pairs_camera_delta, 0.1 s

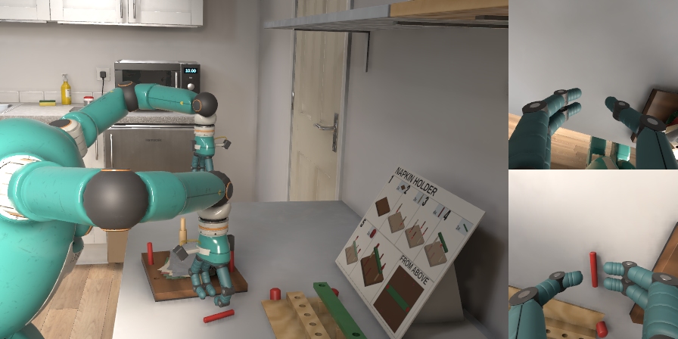R -84 266 1158, -2 98 22, -57 -19 80, 26, tips 0 -22 130, 12 21 131, -12 21 131. L -148 44 1680, -4 97 22, 44 21 -87, 34, tips 0 26 146, 12 -25 147, -12 -25 146. Base. Camera 559, 3 -98 -22

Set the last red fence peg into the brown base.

R: position x=+0 y=+4 z=+1 rotation rx=+0.0 ry=-1.4 rz=-0.3 grip=-1 thumb thumb_x=+0 thumb_y=+0 thumb_z=+0 index index_x=+0 index_y=+0 index_z=+0 middle middle_x=+0 middle_y=+0 middle_z=+0 | L: position x=+0 y=+0 z=+0 grip=+1 thumb thumb_x=+0 thumb_y=+0 thumb_z=+0 index index_x=+0 index_y=+0 index_z=+0 middle middle_x=+0 middle_y=+0 middle_z=+0
